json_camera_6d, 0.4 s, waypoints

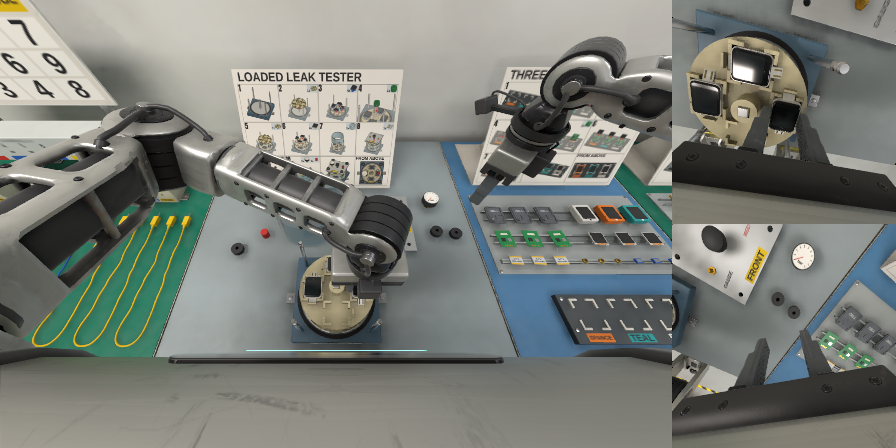R 290 -66 442, 0 53 85, 71 -60 38, 40. L 48 117 428, 0 53 85, 100 0 0, 33. Base. Head 0 58. Camera 527, 0 -53 -85
{"right": {"position": [0.290, -0.066, 0.442], "rotation": [-0.708, -0.598, 0.376, 0.706, -0.597, 0.379], "gripper": 0.040}, "left": {"position": [0.048, 0.117, 0.428], "rotation": [0.002, -0.846, 0.533, 1.000, 0.003, 0.002], "gripper": 0.033}, "base": [0.000, 0.000, 0.000], "head": [0.000, 1.011]}

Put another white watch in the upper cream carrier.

{"right": {"position": [0.290, -0.065, 0.442], "rotation": [-0.708, -0.598, 0.377, 0.707, -0.597, 0.379], "gripper": 0.040}, "left": {"position": [0.048, 0.120, 0.433], "rotation": [0.003, -0.847, 0.532, 1.000, 0.003, 0.000], "gripper": 0.023}, "base": [0.000, 0.000, 0.000], "head": [0.000, 1.011]}
